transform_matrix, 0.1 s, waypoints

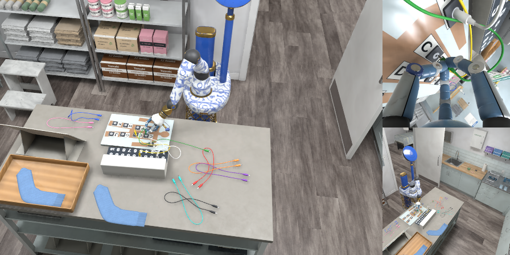R 483 -310 65, 39 -62 -69, 31 -61 73, 1, tips 0 -5 142, 10 0 144, -9 1 144. Base. Camera 1872 105 1796, -64 -6 -76, -11 99 1
matrix: 0.869 0.310 0.385 0.483 0.493 -0.615 -0.616 -0.310 0.046 0.725 -0.687 0.065; gripper: 0.001; thumb: 0.000 -0.005 0.142; index: 0.010 0.000 0.144; middle: -0.009 0.001 0.144
base: 0.000 0.000 0.000

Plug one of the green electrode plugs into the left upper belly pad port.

matrix: 0.864 0.321 0.388 0.483 0.502 -0.612 -0.612 -0.310 0.041 0.723 -0.690 0.064; gripper: 0.016; thumb: 0.000 0.009 0.133; index: -0.017 -0.009 0.124; middle: 0.017 -0.009 0.124
